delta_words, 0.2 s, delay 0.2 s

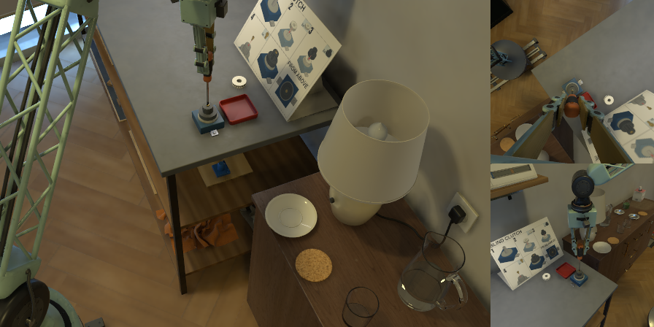R -71 1015 1172, 2 100 -1, 30 0 95, 32. Camera 1266, 3 78 62, 100 -4 0

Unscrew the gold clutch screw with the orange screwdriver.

R down 3 near 3 ccw 38 tipright 1 close 32
